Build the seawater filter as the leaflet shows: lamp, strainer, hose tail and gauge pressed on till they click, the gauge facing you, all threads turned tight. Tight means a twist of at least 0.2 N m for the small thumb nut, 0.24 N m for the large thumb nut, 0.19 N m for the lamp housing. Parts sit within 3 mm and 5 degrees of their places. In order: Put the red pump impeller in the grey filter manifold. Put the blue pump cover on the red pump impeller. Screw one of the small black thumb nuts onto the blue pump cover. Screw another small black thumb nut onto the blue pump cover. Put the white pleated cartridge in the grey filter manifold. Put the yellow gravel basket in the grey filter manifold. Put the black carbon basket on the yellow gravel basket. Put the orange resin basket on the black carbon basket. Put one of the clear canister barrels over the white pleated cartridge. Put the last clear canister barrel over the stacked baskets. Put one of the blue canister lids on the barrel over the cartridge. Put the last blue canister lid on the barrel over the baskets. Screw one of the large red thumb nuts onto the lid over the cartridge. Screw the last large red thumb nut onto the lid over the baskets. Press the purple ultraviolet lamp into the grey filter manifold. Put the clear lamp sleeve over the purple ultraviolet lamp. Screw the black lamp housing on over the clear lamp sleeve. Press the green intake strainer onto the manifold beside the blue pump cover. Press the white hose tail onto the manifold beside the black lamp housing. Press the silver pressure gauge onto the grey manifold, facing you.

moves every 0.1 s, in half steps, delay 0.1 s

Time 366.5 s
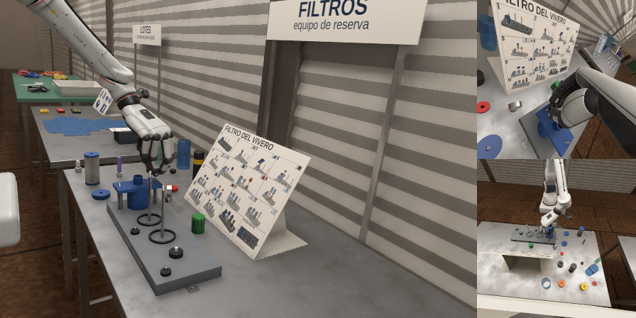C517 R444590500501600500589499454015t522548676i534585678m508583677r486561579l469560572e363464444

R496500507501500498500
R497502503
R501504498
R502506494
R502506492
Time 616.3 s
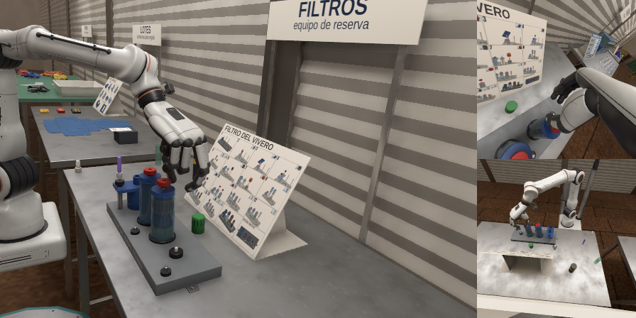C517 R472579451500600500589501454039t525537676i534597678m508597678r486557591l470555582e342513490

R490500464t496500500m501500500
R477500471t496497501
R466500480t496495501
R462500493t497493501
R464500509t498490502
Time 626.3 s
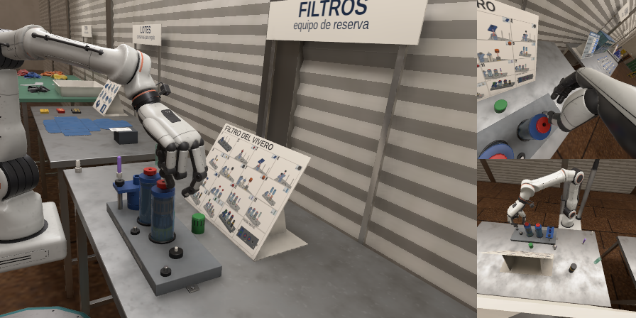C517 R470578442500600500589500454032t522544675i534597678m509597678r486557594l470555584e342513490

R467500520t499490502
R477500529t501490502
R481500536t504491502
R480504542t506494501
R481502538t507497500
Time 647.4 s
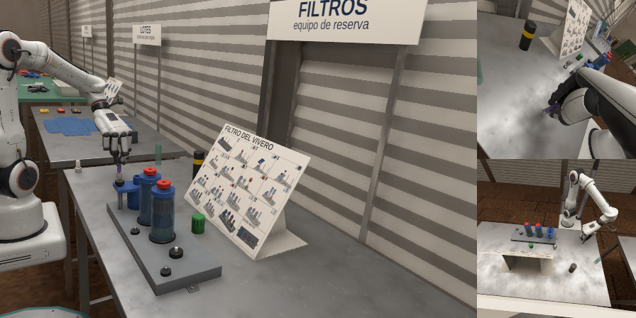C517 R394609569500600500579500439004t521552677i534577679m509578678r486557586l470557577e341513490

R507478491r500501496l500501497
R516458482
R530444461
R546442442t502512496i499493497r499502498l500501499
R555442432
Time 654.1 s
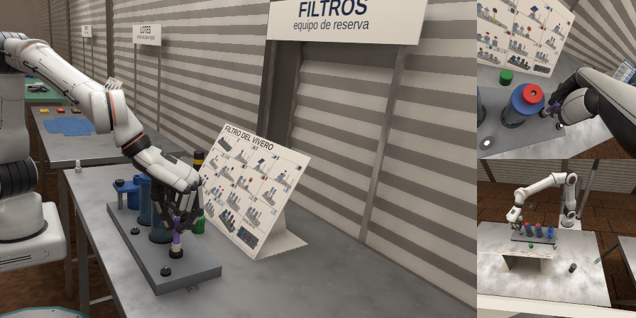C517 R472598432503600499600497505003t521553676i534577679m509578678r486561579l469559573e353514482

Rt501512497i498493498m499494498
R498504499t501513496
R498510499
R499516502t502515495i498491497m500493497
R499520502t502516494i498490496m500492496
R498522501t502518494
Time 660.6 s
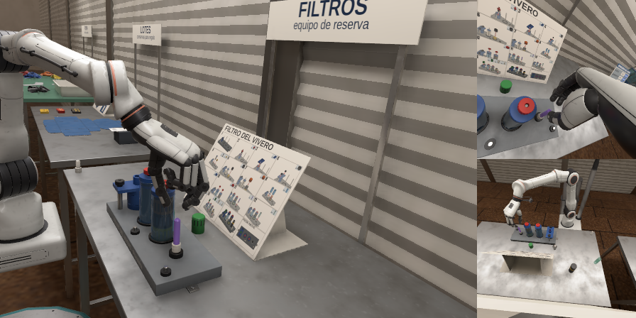C517 R471581434503600500600497504027t521542677i534590678m509590678r486557594l470556585e350513484

R489456590
R487476604t500498500
R488490607
R488496607501498502500
R488498607
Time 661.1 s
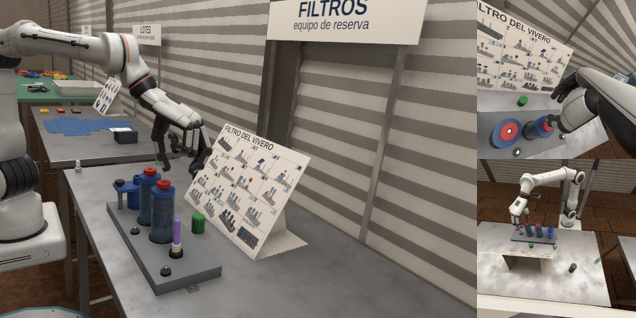C517 R469570458503600499600497504044t522534677i534599678m509599678r486557594l470556585e338513491

R487500604
R486500606
R486500606
R484502606
R482504605
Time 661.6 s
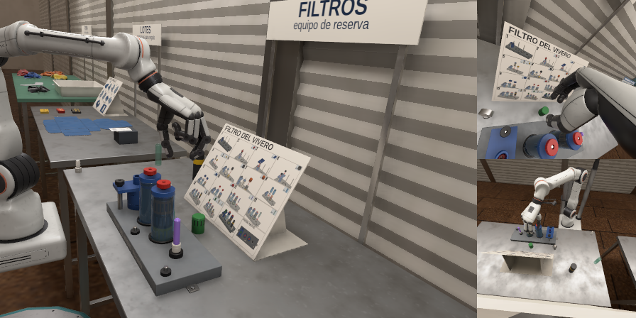C517 R465570487502600499600498504044t522534677i534599678m509599678r486557594l470556585e329513491

R481504603
R478506606
R476508605501500502500
R475510603
R473512601
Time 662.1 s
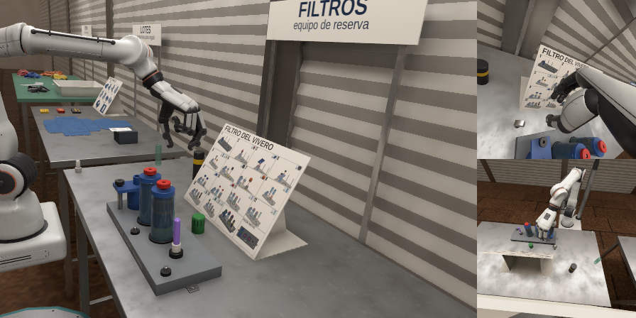C517 R460572516502600499600498504044t522534677i534599678m509599678r486557594l470556585e326514486

R469514601
R469514601
R467516601503498503500
R466518598
R464520598
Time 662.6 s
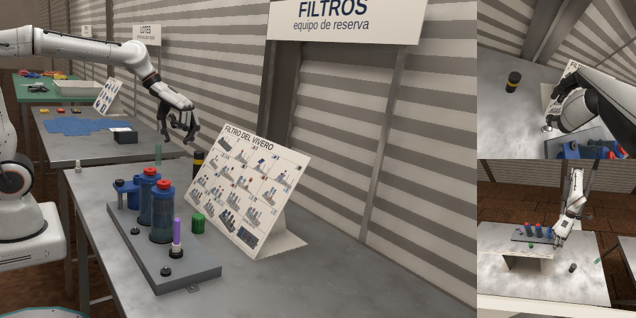C517 R452576544502600499600498504044t522534677i534599678m509599678r486557594l470556585e331513484

R462522595
R459522594
R459524594
R458524590
R457526592
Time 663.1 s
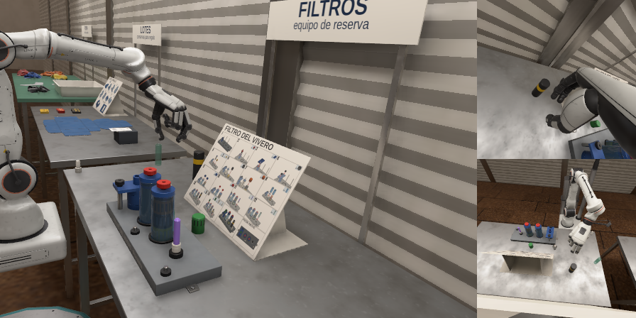C517 R442582570501600499600499504044t522534677i534599678m509599678r486557594l470556585e339513488

R457524592
R457524594501498502500
R458524588
R461524585
R464520575
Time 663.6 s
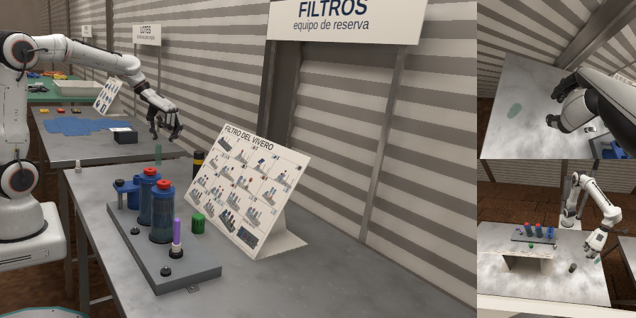C517 R430589596501600499600499505044t522534677i534599678m509599678r486557594l470556585e346513500

R470516562
R476512547
R484508535
R490504520
R496500507
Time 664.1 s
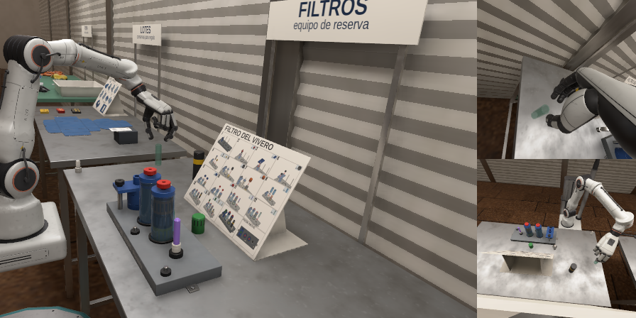C517 R422593612501600499600499505044t522534677i534599678m509599678r486557594l470556585e350516512

hold
hold
hold
hold
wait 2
R502498494
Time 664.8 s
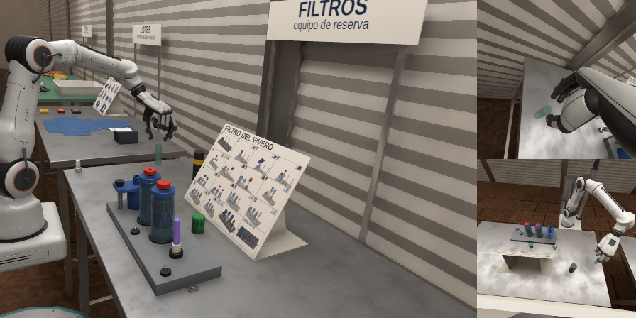C517 R422593614500600500600500505044t522534677i534599678m509599678r486557594l470556585e350516512

hold
hold
hold
R497514497
R494528498
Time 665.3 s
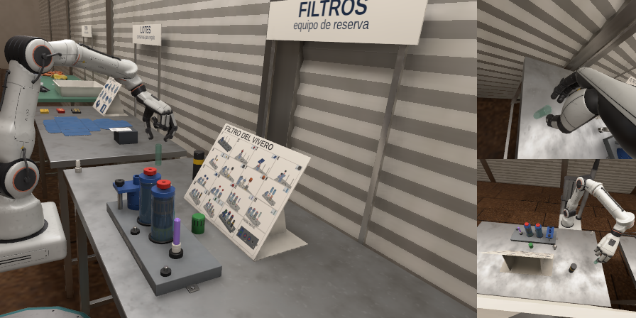C517 R422594613500600500600500505044t522534677i534599678m509599678r486557594l470556585e350516512

R496538499
R499536498t500502500i500498500m500497500
R499530498t500504499i500497499m500498499r500500499l500500499
R501518498502500501500t500502500i500498500m500498500r499500500l500499500
R501508496
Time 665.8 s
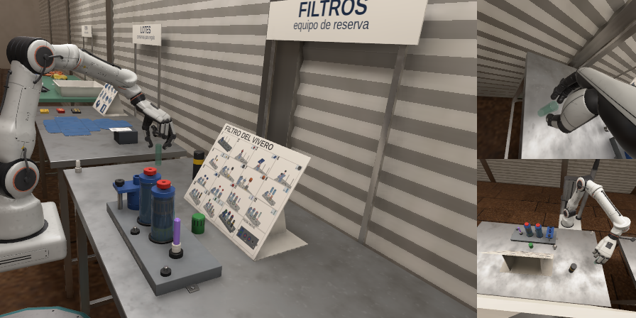C517 R421603614500600500600500505039t522536676i534596678m509597677r486557594l470556584e350516513

hold
R499498498
Rt500502500i500496500m500497500l501501500
Rt500505500i500494500m500495500
Ri500494500m500495500
Rt500504500i500494500m500495500
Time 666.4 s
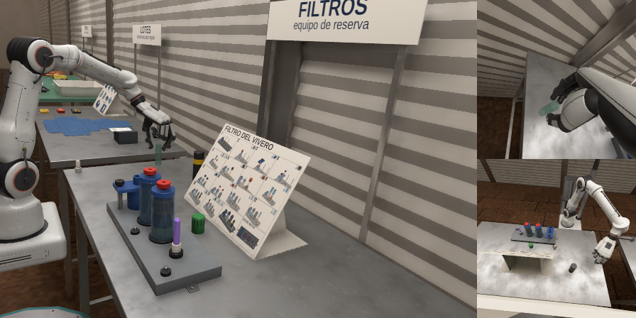C517 R421604614500600500600500505034t522538677i534593678m509594678r485557594l470556585e350516513

Rt500504500i500494500m500495500
Rt500504500i500494500m500495500
Rt499504500i500493500m500495500
Rt500499500i500499499m500495500
Rm500495500
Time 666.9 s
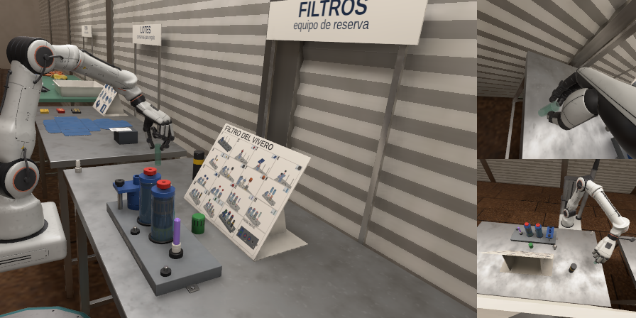C517 R421604614500600500600500505022t521543677i534586679m509587678r485557594l470556585e350516513

Rm500495500
Rt500506499i499496500m500500499
Rt500512497i499493499m500499498r500500497l500500497
Rt500511498i499494499m500499499r500500496l501500496
Rt501510498i499494498m500497499r500500496
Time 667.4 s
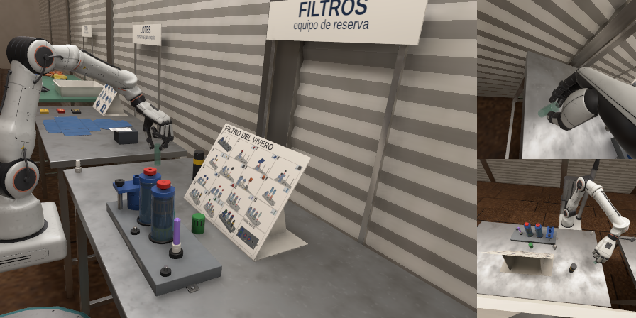C517 R421604613500600500600500505020t521543677i534585679m509584678r485557594l470556584e350516513

Rm500496499r500500496l501501496
Ri499493498r500500496
Rr500501496l501501497
R501494496t501511497r500501496l500501497
R503478488r500501496l500501497
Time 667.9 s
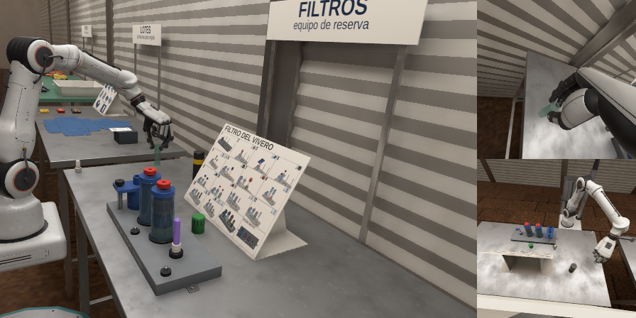C517 R421604613500600500600500505019t521543677i534584679m509584678r486557587l470557578e350516513

R508460473t502511497m499496498r500501496l500501497
R515454446r500501496l500501497
R521458419499498502500i498493498l500501497
R525464405t502512497i498492497m500496498r500502498l500501498
R526466401t502513497i498491497m500495498
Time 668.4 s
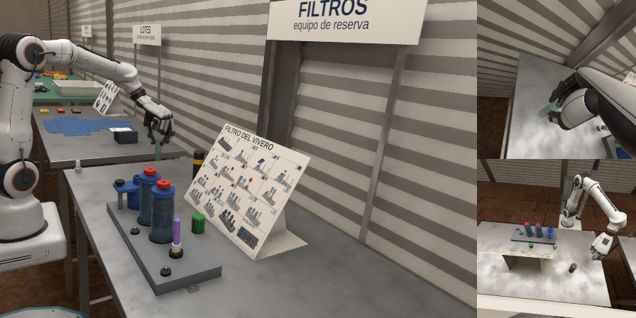C517 R424595603500600500600500506019t521544677i534585679m508583677r486559581l469559573e347514504

R526468401498498499500r499502499
R527466399
R526468401498498499500m500496498
R529468400
R529470400498498499500
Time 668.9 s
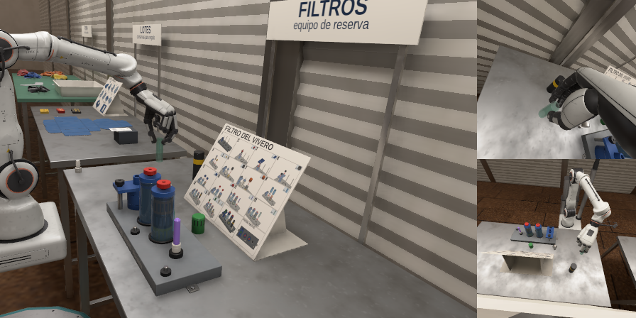C517 R432587576499600501600501508019t521544677i534584678m509583677r485561580l469559572e338513486

R526470401498498499500
R526470401498498499500
R529468400498498499500
R529470400498498499500
R529470400499498498500
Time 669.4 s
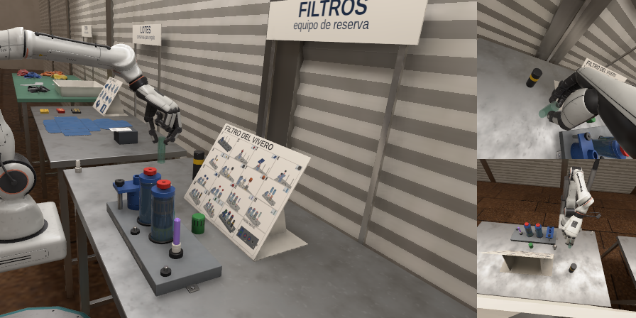C517 R439579549499600501599501510019t521544677i534584678m509583677r485561580l469559572e325515478

R529470400499498498500
R529470400498498499500
R528470402498498499500
R528470402498498499500
R529470400496498499500
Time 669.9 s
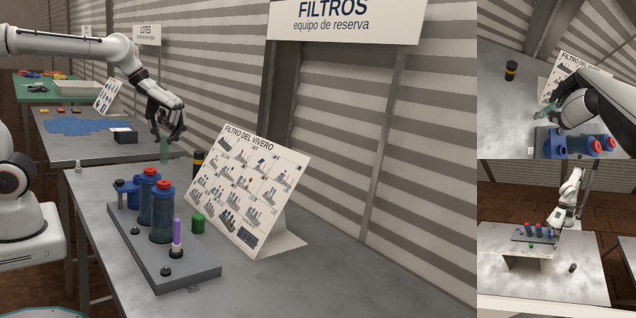C517 R447571522499600501599500513019t521544677i534584678m509583677r485561580l469559572e317516483

R528472402496498499500
R529472400498498499500
R529470400498498499500
R529470400498498499500
R528472402498496499500
